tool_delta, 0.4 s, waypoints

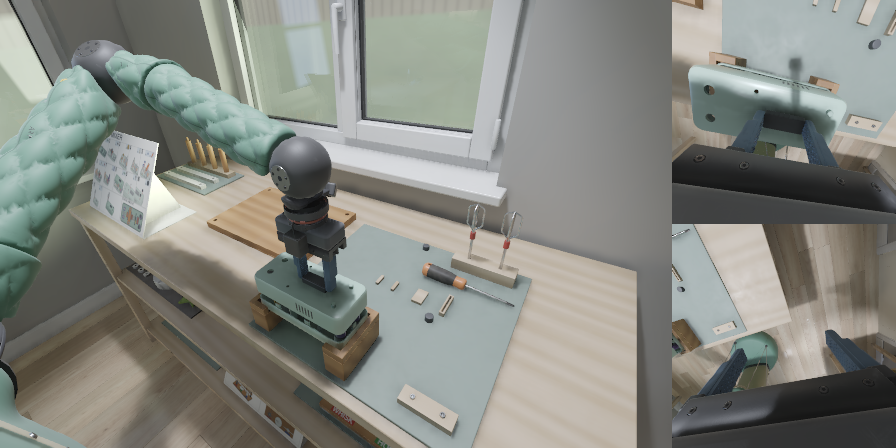R 308 236 127, 0 100 0, 74 0 -67, 110. L -63 390 436, 0 100 0, 80 0 -60, 53. Base. Camera 553, -4 54 84, 100 7 0

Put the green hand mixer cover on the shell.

R500500500500500500500 L500500507500500500490 B500500500
